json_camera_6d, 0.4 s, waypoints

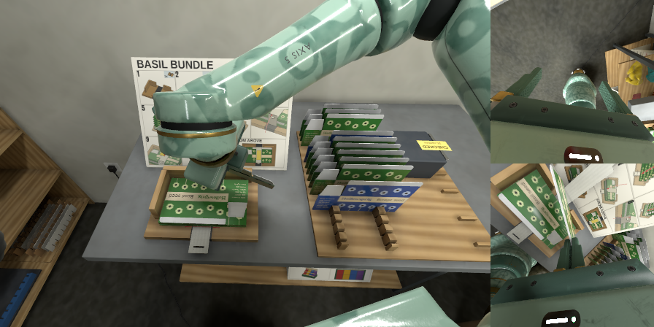R -38 -1 432, 5 20 98, 37 -91 17, 2. L -630 270 341, 6 68 74, 55 -64 54, 110. Base. Head -15 50. Camera 536, 0 -64 -77
{"right": {"position": [-0.038, -0.001, 0.432], "rotation": [-0.926, -0.358, 0.118, 0.374, -0.912, 0.168], "gripper": 0.002}, "left": {"position": [-0.630, 0.270, 0.341], "rotation": [-0.835, -0.367, 0.409, 0.546, -0.640, 0.541], "gripper": 0.110}, "base": [0.000, 0.000, 0.000], "head": [-0.262, 0.872]}

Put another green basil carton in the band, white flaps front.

{"right": {"position": [-0.092, 0.035, 0.472], "rotation": [-0.999, -0.032, 0.023, 0.033, -0.999, 0.003], "gripper": 0.000}, "left": {"position": [-0.630, 0.270, 0.341], "rotation": [-0.835, -0.367, 0.409, 0.546, -0.640, 0.540], "gripper": 0.110}, "base": [0.000, 0.000, 0.001], "head": [-0.260, 0.872]}
